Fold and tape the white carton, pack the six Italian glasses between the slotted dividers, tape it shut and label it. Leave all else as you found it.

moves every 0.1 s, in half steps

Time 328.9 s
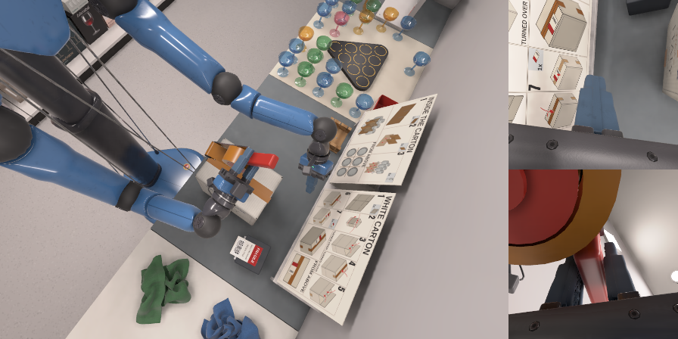C571 R514648312555470578428436526026e414698292 L565697298503582443430543558000e492655368

R487506505522492527500 L488500495496512493500
R487506505523492526500 L488498495496514493500
R487508505524492528500 L489500497497514495500
R485508506524492530500 L489500497497512495500
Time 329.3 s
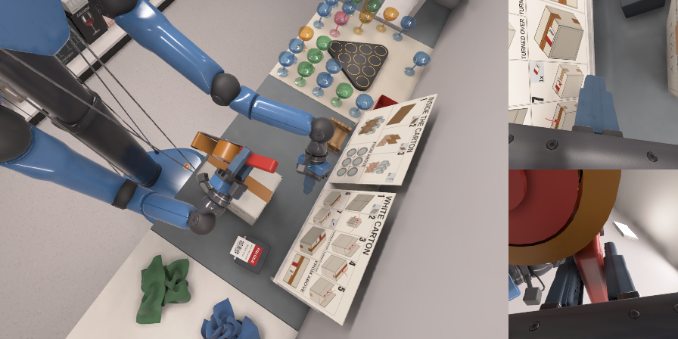C571 R511650313557468576442419509026e410700294 L563697297501581441439547563000e491657368

R485508506523492529500 L489500497496512493500
R486508508524492528500 L486500496496514493500
R486510508524492528500 L486498496496514493500
R485510506524492528500 L486498496496512493500
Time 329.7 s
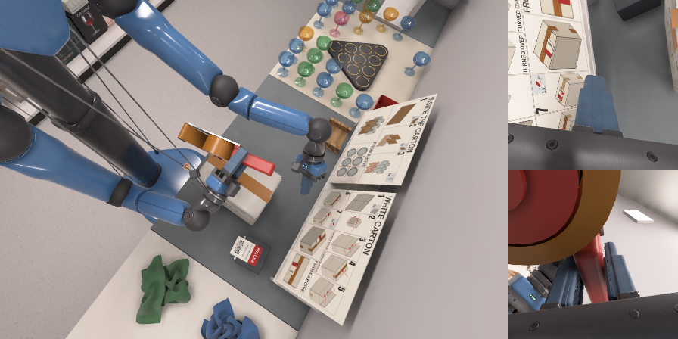C571 R508653314559467574461408491026e405701296 L560697296500579439448552568000e490659368

R483510507524492528500 L486500496497512495500
R484510509524492530500 L488500495497512495500
R484510509524492530500 L489498497496514493500
R483512507524492528500 L486498496494514494500
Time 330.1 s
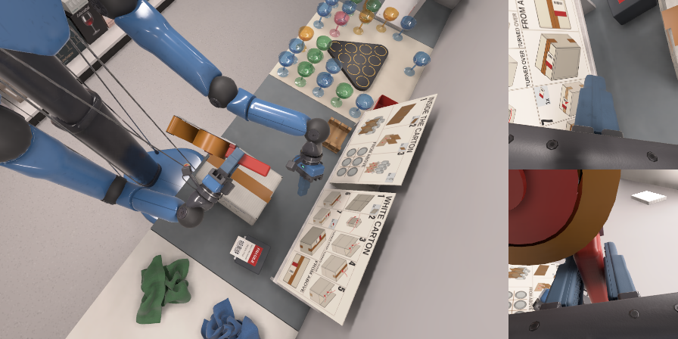C571 R505655316562468572483406472026e399703298 L558698295497577437458556571000e489661369

R482512508524492528500 L485500497494512494500
R482512510524490528500 L485500497496512493500
R482512510524490528500 L486500496497514495500
R482512508524492530500 L486498496497514495500
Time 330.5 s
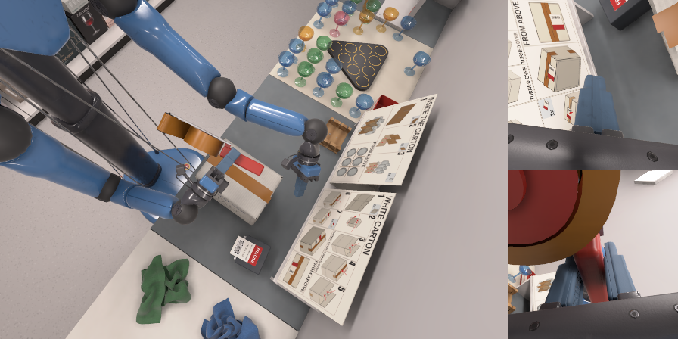C571 R501659318563468570505411454026e393704300 L555698294494576435467560573000e488663369

R482512508524492530500 L486500496496512493500
R480512509524492528500 L484500495496512493500
R481510511523492526500 L485500497497512495500
R488506507514496517500 L490500499498508496500
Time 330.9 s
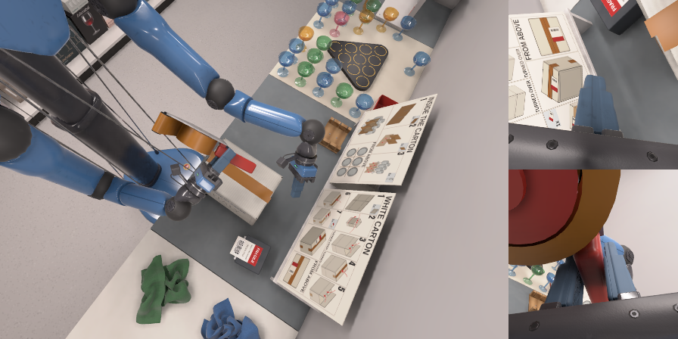C571 R497661320566469569525423441026e387705302 L552698293492574434477563574000e487665369

hold
hold
hold
hold
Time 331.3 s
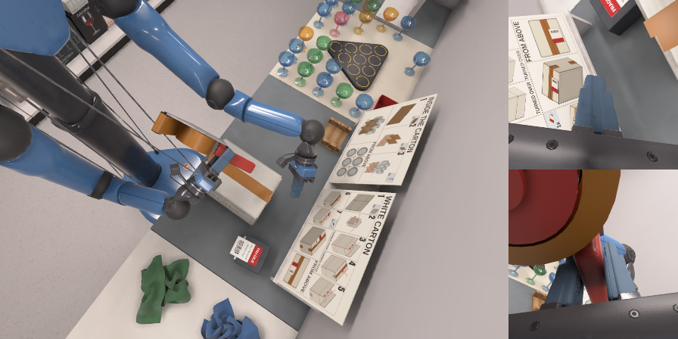C571 R497662320566469569525423441026e386705303 L552698293492574434477564574000e486665369

R500498500
hold
R500498500
L500498500
hold
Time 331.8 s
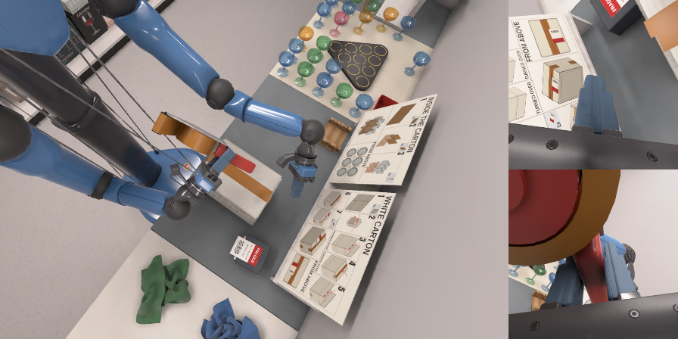C571 R497662319566469569525423441026e386705303 L552698293492574434477564574000e487665369

hold
R491506505512496514500 L493500499499506498500
R482512510522492527500 L486500496497510495500
R479512512525492529500 L482500496496512493500
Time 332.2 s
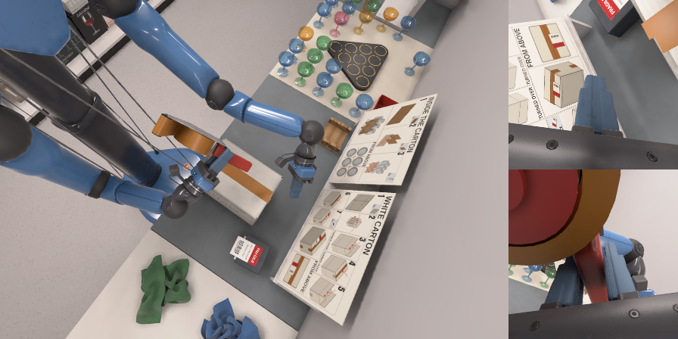C571 R495664321567470568537434435026e384705303 L550698292490574433483565574000e486665369

R476514511524492528500 L482498496496514493500
R478514510524492528500 L484498495496514493500
R481514511524492528500 L484500495496512493500
R481516511523492529500 L484502495497512495500
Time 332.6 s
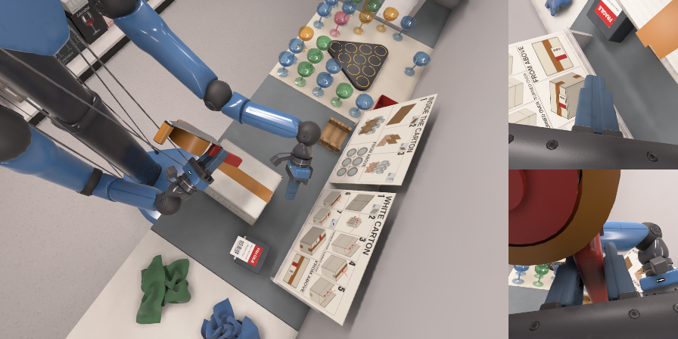C571 R490667323569472567553456427026e377705305 L547698291487572432494568573000e485667369

R479516512523492529500 L484502495497514495500
R479516512524492528500 L484500495496514493500
R477514513524490528500 L481500494494512494500
R477514513524490528500 L481500494494512494500
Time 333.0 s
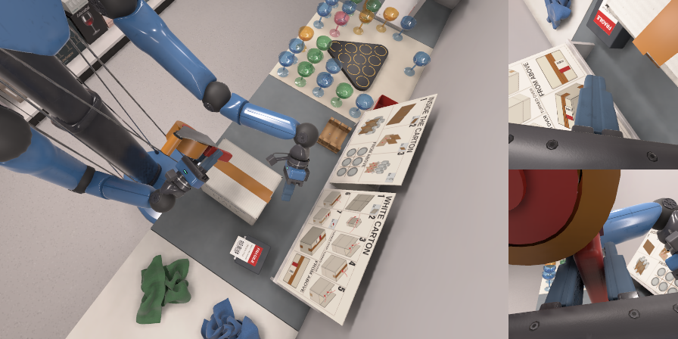C571 R486671325570475567564482426026e370704307 L543699290484571431504570571000e484668369

R479516512523492529500 L484500495496514493500
R480518513522492527500 L483500494497514495500
R480518513522492527500 L481500494497512495500
R479518512523492529500 L481500494496512493500
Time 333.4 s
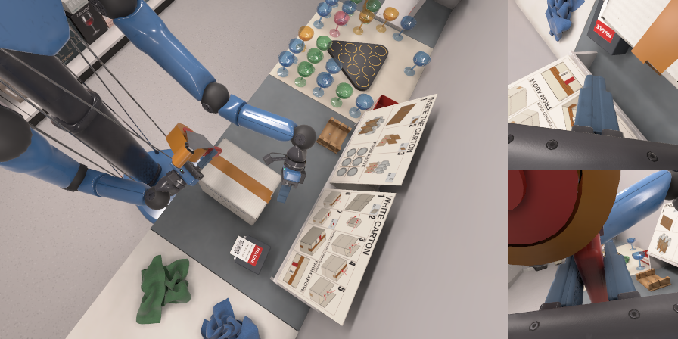C571 R481675328571478567570510429026e364703309 L539699289481570431515571568000e482670369

R477518513523492529500 L481500494496514493500
R477518513522492527500 L481500494497514495500
R478520514522492527500 L481502494497512495500
R478520514522490527500 L481502494496512493500
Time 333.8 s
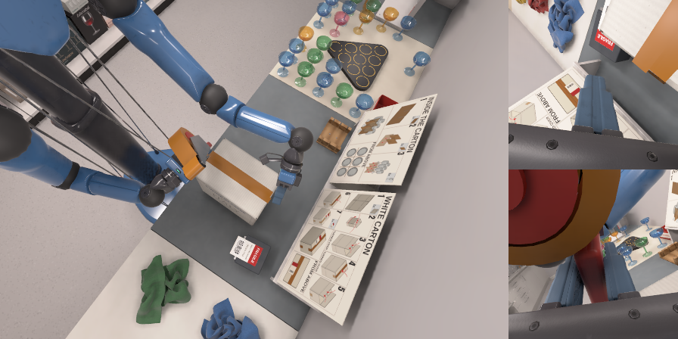C571 R476680331571481568569537438026e358702310 L535699287477569432525572565000e481671368

R478520514522490527500 L481500494496512493500
R478522514523492529500 L481500494496512493500
R478522514522492527500 L478502494497514495500
R478522514522492527500 L478502494497514495500
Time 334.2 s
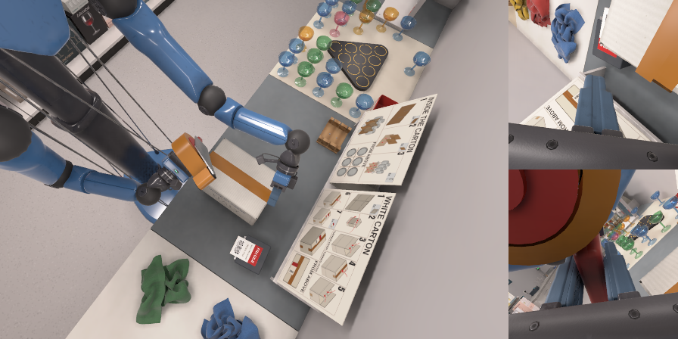C571 R472685334570484569562562451026e353700311 L531700286473569432535572560000e479672368

R478522514520490528500 L480500493494512494500
R476522515520490528500 L481500494494512494500
R476524515520490528500 L481502494496514493500
R476524515521492525500 L478502494496514493500
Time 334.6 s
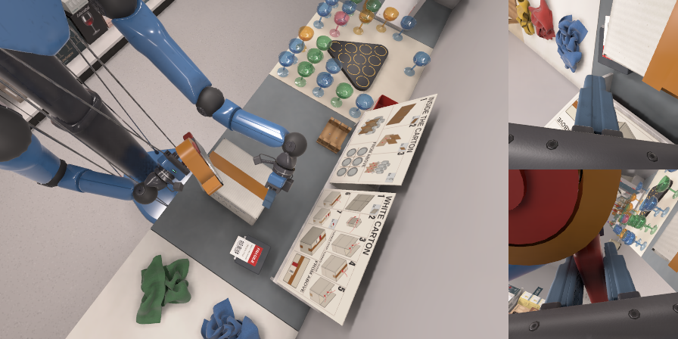C571 R467691337568488572549581468026e349699311 L527700284470568433544572553000e478673367

R476524515521492525500 L478502494497512495500
R476526515520490528500 L478502494497512495500
R476526515520490528500 L478502494496514493500
R475526516519490526500 L478502494496514493500
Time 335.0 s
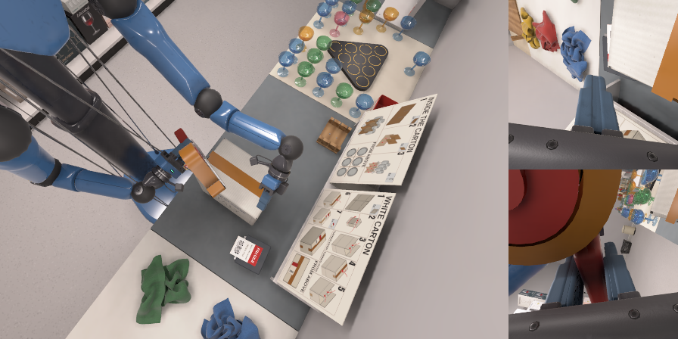C571 R462697340566490575531594486026e345697311 L522701283467568434553571546000e476674366

R476524515518490524500 L480500493497512495500
R487514509510494515500 L488500495498506496500
hold
hold
hold
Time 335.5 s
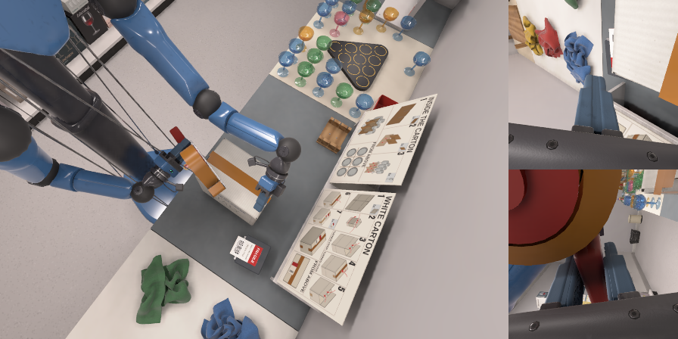C571 R459700342564491577522597494026e344696311 L520701282466568435556570543000e475675366

hold
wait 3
R498492501 L500494500
R498480501e500482500 L500482500e500482500
R498468501e500464500 L500468500e500464500
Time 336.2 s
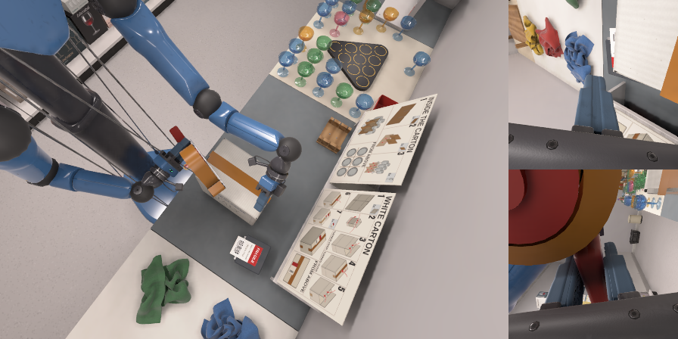C571 R459698342564491576522597494026e343695311 L520699282466567435556571543000e476673366

R498464501e500460500 L498464501e500460500
R498472501e500470500 L498472501e500470500
R500484500 L498486501
hold
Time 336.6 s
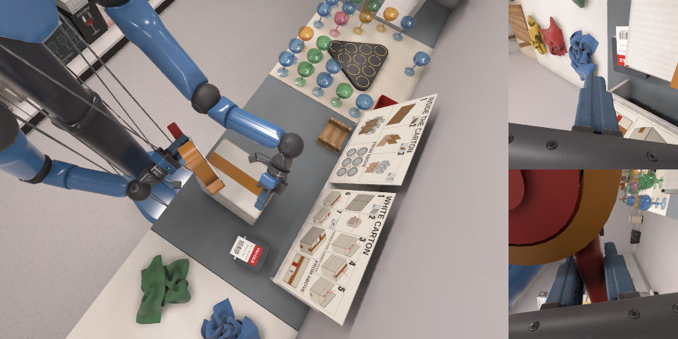C571 R459692342564491576522597494026e344689311 L520694282466568435556570543000e475667366

hold
hold
hold
B499500501
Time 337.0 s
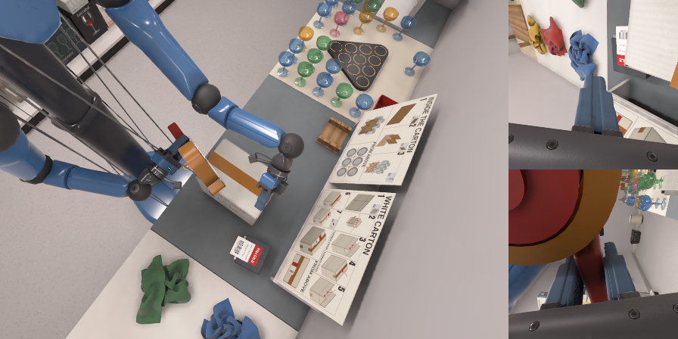C571 R459692342564491576522597494026e344689311 L520694282466568435556571543000e475667366

B493500510
B481499525
B469497542
B460496554
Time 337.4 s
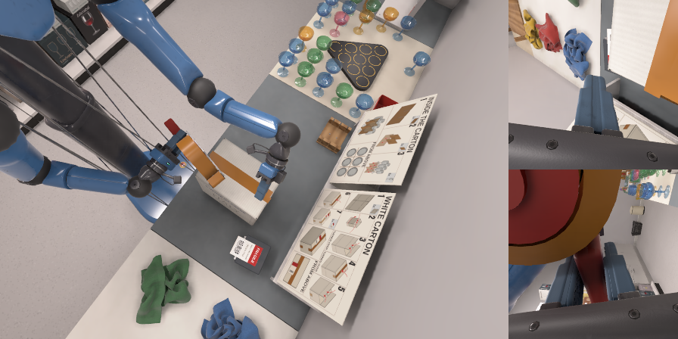C571 R455692349558491581522597496026e340689311 L520695294470568433552571548000e468667375

B454496561
B453496562
L497498499 B457496558
B466496547
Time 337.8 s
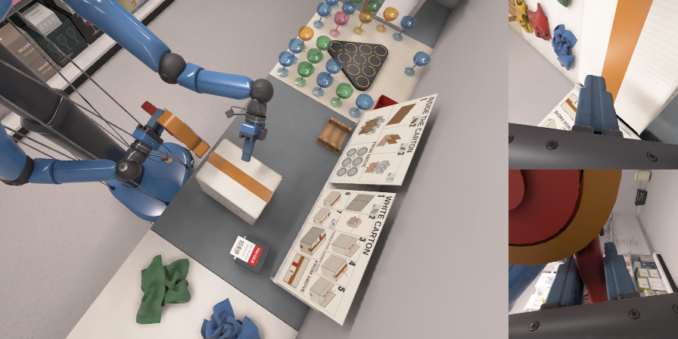C571 R434692368542491590523597499026e331689309 L507693326484567428543571556000e444667395

B477497532
B491499515
hold
hold
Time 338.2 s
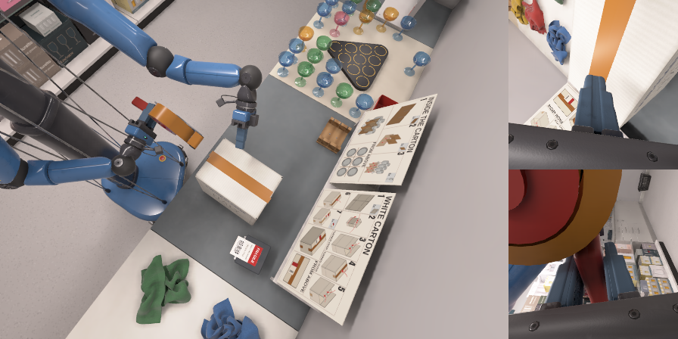C571 R428692372537490593523597501026e328689307 L504693335488568427540570559000e436667400

hold
hold
hold
hold
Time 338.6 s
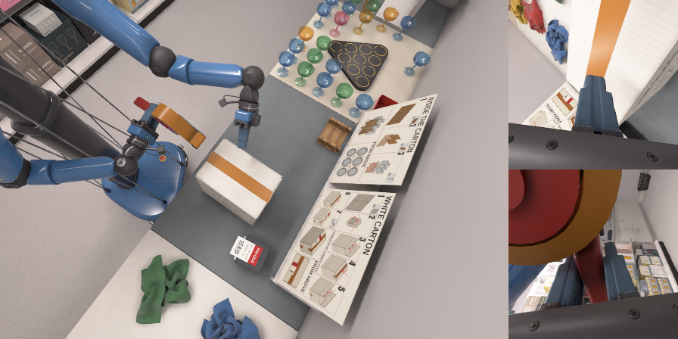C571 R429692373537491593523597501026e329689307 L505694335488567427540571559000e437667400

hold
hold
R503500501
R501502502 L501502502
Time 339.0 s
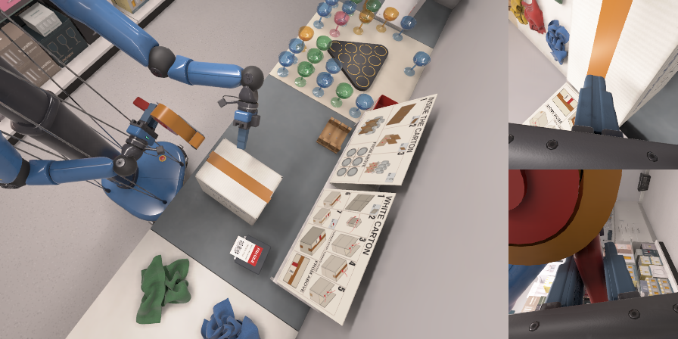C571 R429692372537491593523597501026e328689307 L505694335488568427540571559000e437667400

R496528502495500503500 L498512501
R493558504489500506500 L496526502
R493574504489500504500 L499534503
R497576504489498501500 L502538504
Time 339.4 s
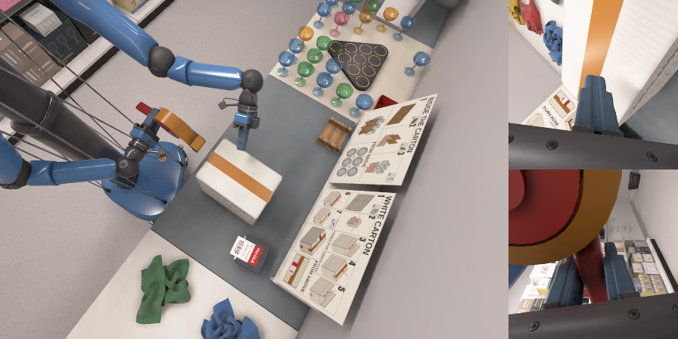C571 R428703373537497593519598496026e329689307 L505699335488567427540571559000e436667401

R503576501490498508500 L502538504500498500500
R506572499493500513500 L502536504
R504546498496502509500 L500522504
hold
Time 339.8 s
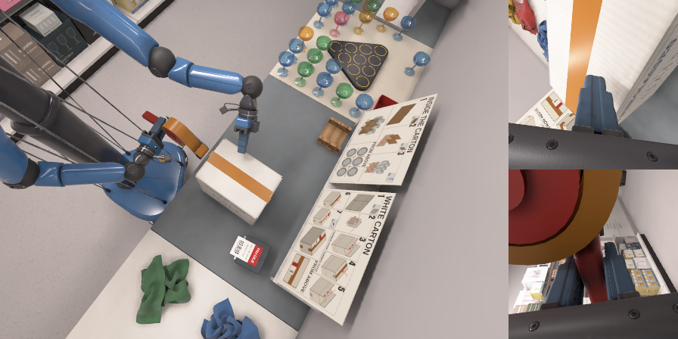C571 R429718373536503593511599492026e332691308 L506706336488567427539571559000e436668401

L497498499499500498500
hold
R502498499 L500500500
R514502492 L500516500
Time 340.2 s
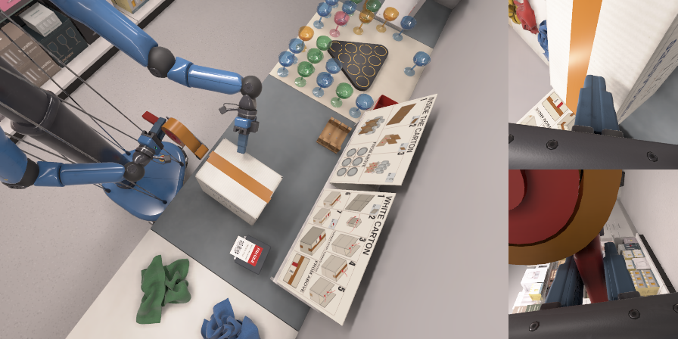C571 R429718373537504593511599492026e332691308 L505706336489567427540571559000e435668401

R528506485 L501532497
R530508484501502497500 L498540496
R522508486 L501538497500502500500
R510516492 L499524498
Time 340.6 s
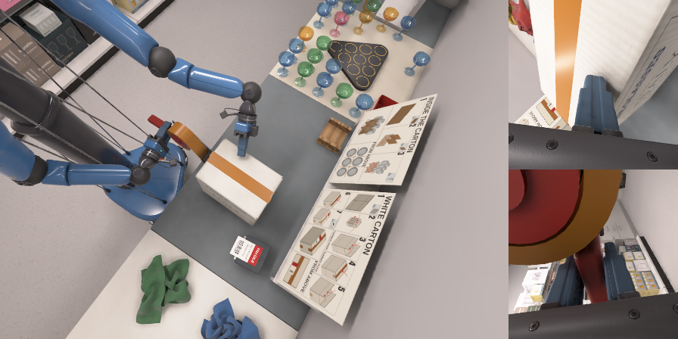C571 R434720370537503593512599493026e337692311 L506713335488567426540571558000e436667401

R507526496
R507532496
R507534496
R507532496
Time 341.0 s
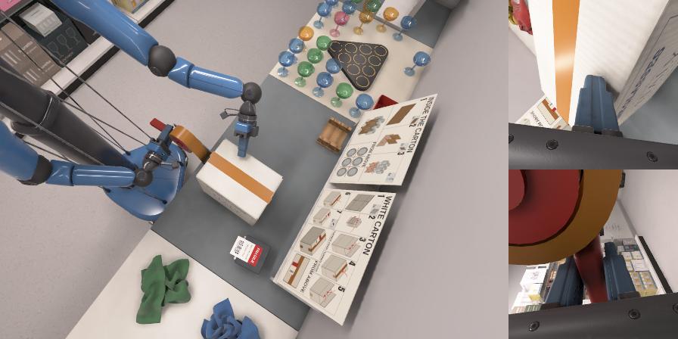C571 R434727370537503593512599492026e340693311 L506713335488566426540571558000e437667401

R505532497
R490532508 L496514500
R474532519501502502500
R472548520502500504500
